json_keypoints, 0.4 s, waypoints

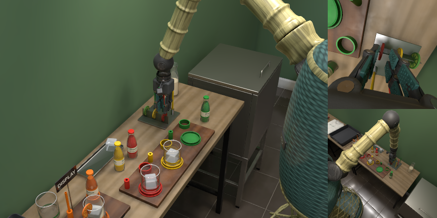R 599 -555 937, 0 0 -100, 91 -42 0, 24. Base. Camera 463 911 1946, 8 -82 -57, -100 -9 0
{"arm": {"points": [599.5, -555.2, 1057.1, 579.3, -546.3, 937.1, 619.5, -564.7, 937.1]}, "base": [0.0, 0.0, 0.000]}

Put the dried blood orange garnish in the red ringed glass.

{"arm": {"points": [596.3, -553.2, 1031.5, 576.1, -544.5, 911.4, 616.9, -562.8, 911.6]}}
